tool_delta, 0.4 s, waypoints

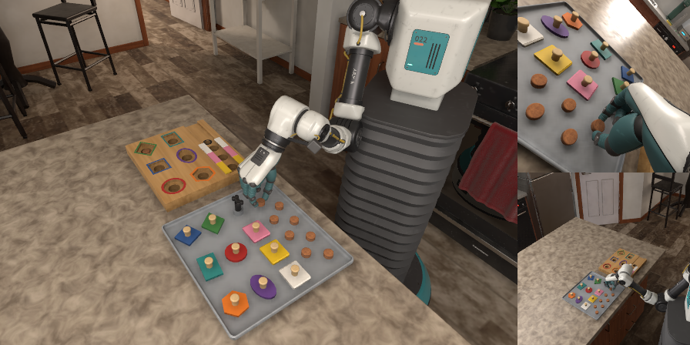R -5 633 654, 0 100 0, -75 0 -66, 7, tips 15 30 124, 16 61 125, 7 43 70, -10 40 62, -21 39 56. Base. Camera 662, -1 64 77, 100 1 0

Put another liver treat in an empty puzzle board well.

R441504460500500517493t502512496i502489496m500500496r500501496l500500497 B500500500
